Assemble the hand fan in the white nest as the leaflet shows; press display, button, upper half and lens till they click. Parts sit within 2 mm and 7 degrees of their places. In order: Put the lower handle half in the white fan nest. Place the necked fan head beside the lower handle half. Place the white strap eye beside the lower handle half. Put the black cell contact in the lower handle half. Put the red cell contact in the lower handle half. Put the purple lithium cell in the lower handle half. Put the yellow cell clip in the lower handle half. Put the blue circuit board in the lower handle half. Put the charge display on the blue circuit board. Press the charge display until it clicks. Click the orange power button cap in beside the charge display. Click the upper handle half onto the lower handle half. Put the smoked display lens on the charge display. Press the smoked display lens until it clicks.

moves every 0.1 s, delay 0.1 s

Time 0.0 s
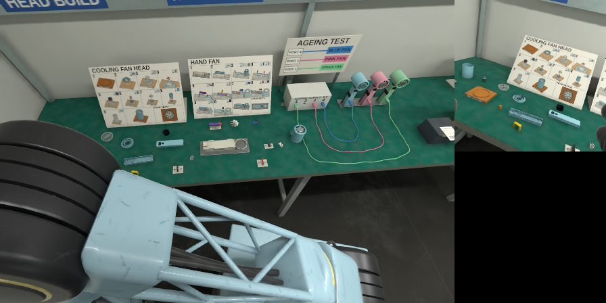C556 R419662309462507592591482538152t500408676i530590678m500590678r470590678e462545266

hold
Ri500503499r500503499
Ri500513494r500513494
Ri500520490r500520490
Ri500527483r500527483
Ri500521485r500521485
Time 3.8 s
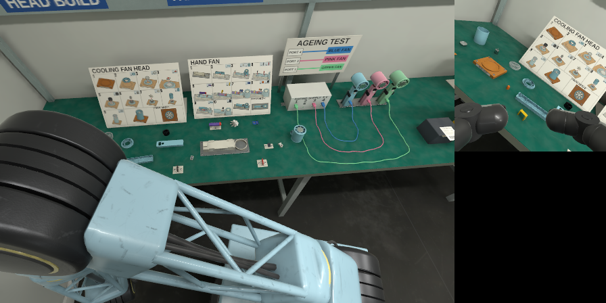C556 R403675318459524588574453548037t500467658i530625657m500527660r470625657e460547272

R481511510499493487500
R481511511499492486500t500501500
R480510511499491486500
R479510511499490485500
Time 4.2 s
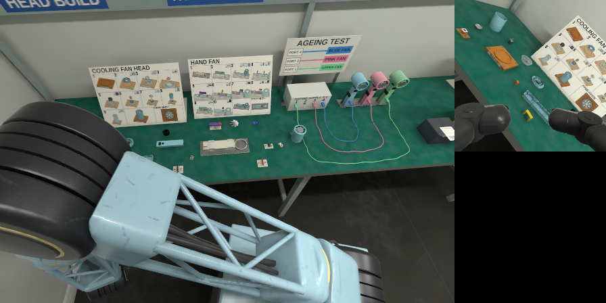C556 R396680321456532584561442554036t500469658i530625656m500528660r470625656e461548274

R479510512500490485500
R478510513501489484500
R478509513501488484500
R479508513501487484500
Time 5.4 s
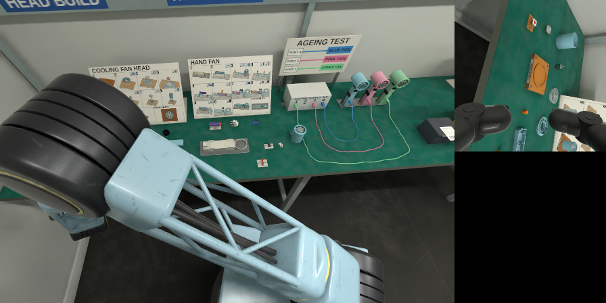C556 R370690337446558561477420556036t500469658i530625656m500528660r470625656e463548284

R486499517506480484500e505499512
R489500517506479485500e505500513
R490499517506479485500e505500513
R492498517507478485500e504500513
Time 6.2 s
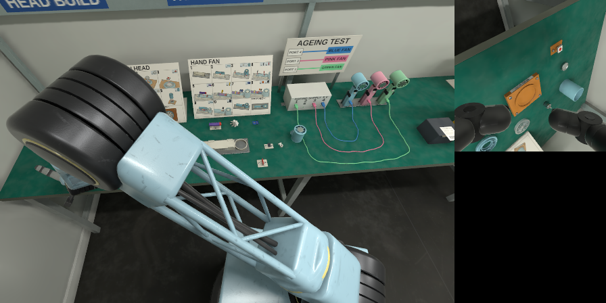C556 R361690350444573539423437509036t500469658i530625656m500528660r470625656e465548292

R501500516507476486500
R502501515506475487500
R505502516506475487500
R508502517506475487500e504505517
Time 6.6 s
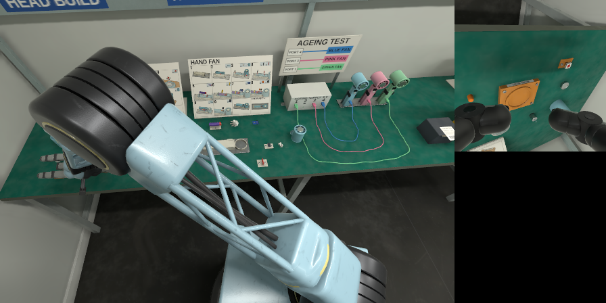C556 R362691357448580528415453475036t500469658i530625656m500528660r470625656e467550298

R509503516506475487500
R510502516505475488500
R514502517505476488500e505506517
R516501518505476488500e504506514
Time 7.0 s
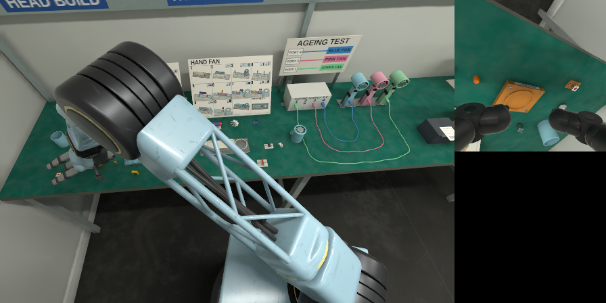C556 R366692363454587518423472443036t500469658i530625656m500528660r470625656e469552305

R516501516504477488500e503506513
R518501518503478489500e504506515
R520501519503479489500e504506514
R521499518503479490500e504506513
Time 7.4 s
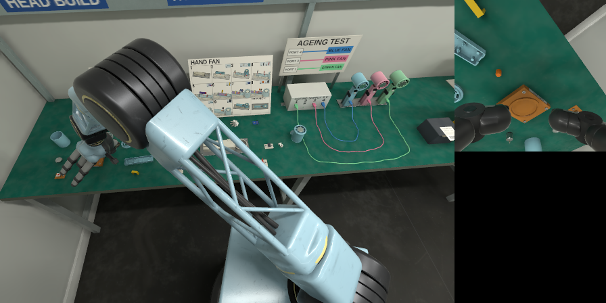C556 R373693370464593510442487419036t500469658i530625656m500528660r470625656e470554310

R521498518503480490500
R521498518502481490500
R521498518502482491500
R521498517501484491500e503505510
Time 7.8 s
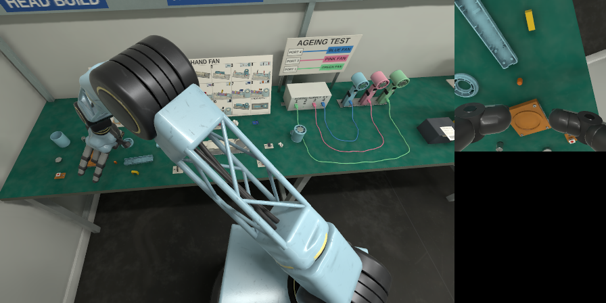C556 R381692377475597505467497406036t500469658i530625656m500528660r470625656e472556316

R522497517501485492500e502505508
R521496516501485492500
R520496515500486492500
R518496513500488493500
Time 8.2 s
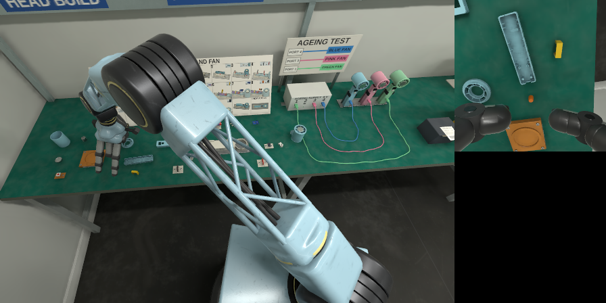C556 R390691383485599502488501401036t500469658i530625656m500528660r470625656e474557320

R517497513500489494500
R517497511500490494500
R516496511500491495500
R514497510499492495500
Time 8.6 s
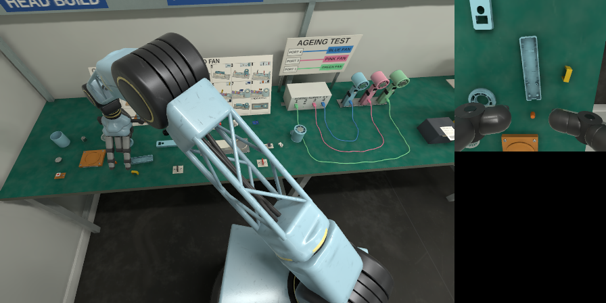C556 R397690388493600500504501400036t500469658i530625656m500528660r470625656e476559323

R512497508499494496500e499503503
R510498507500495496500
R508497505500495497500
R507498504500496498500
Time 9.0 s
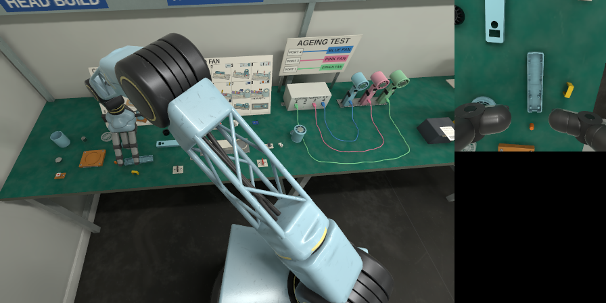C556 R402689392498600500513500401036t500469658i530625656m500528660r470625656e476560325

R505499503500498499500
R502499501500499499500
R501499500
hold
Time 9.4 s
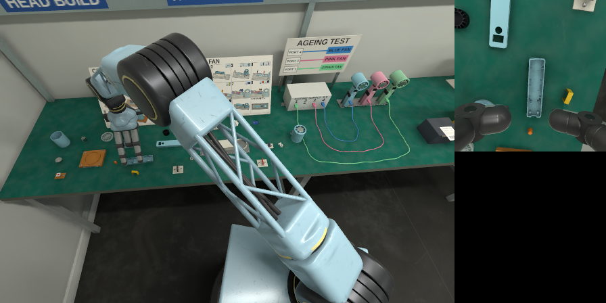C556 R403689393500600499516499401036t500469658i530625656m500528660r470625656e477560326

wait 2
R500500500
R500504500e500505500
R500511500e500511500
R500519500e500519500
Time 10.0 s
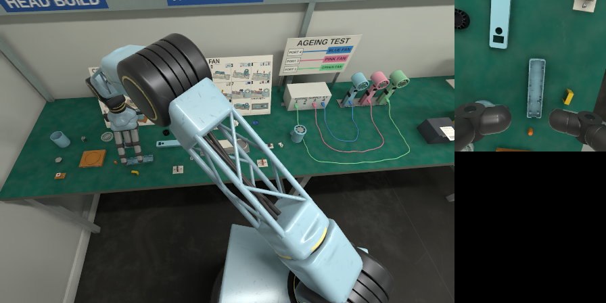C556 R403689393500600499516499401036t500469658i530625656m500528660r470625656e477560326

R500524500e500523501
R501528500e499526501
R501525500e500524501
R500524500e500523500
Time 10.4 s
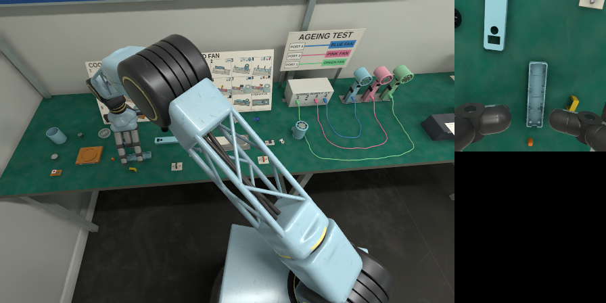C556 R403690393500600499516499401036t500469658i530625656m500528660r470625656e476561326

R500521499e500522500
R500522500e500522500
R500521500e500521500
R501520500e500521500
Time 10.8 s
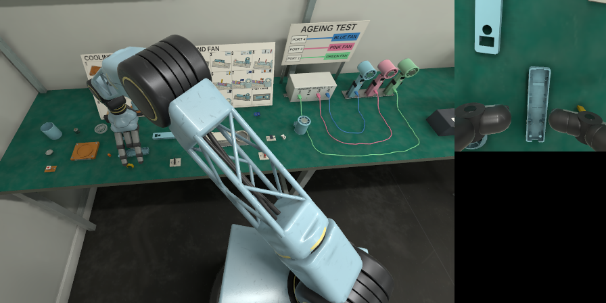C556 R403690392500600499516499401036t500469658i530625656m500528660r470625656e477561326

R501519500e501521499
R501516500e501520498
R500509500
hold
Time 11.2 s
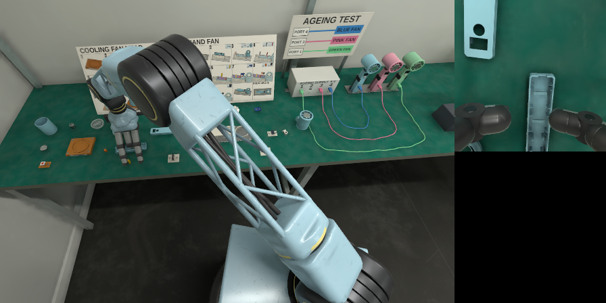C556 R403689393500600499516499401036t500469658i530625656m500528660r470625656e477560326

hold
hold
hold
hold
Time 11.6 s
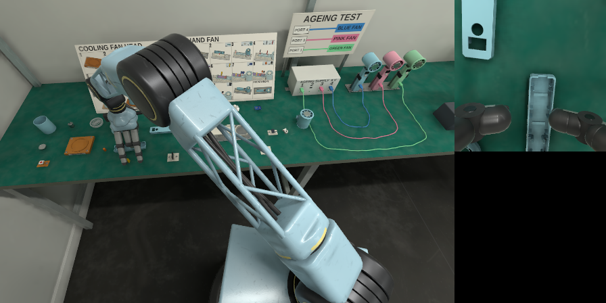C556 R403689393500600499516499401036t500469658i530625656m500528660r470625656e477560326

R498500497
R495502495
R492505492
R490509490500499500500
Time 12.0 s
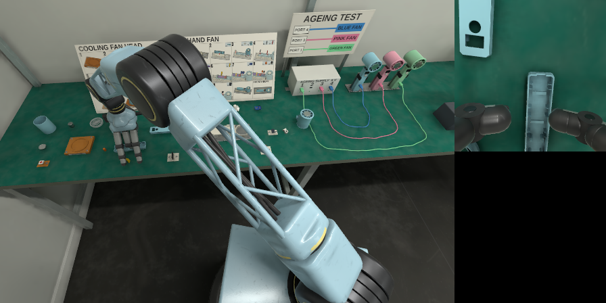C556 R402689392500600499516499401036t500469658i530625656m500528660r470625656e476561325

R491512491
R493513493
R497513496
R499511498
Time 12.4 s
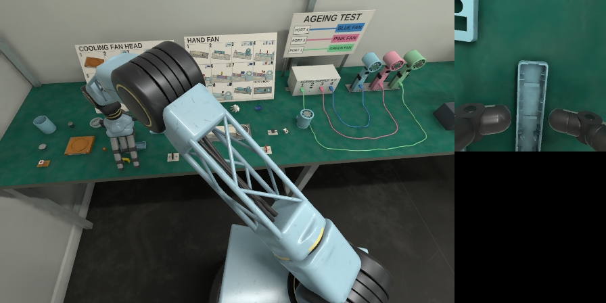C556 R399693388500600499517499401036t500469658i530625656m500528660r470625656e474563325

R500508499
R500504500
R500502500
hold
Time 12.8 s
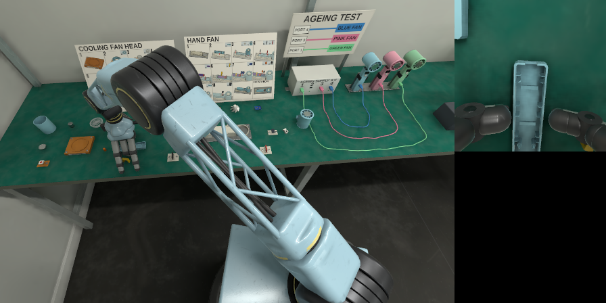C556 R398697388500600499517499401036t500469658i530625656m500528660r470625656e473565325

Rt500503500m500497500
Rt500505500m500495500
Rm500495500
Rt500504500m500495500
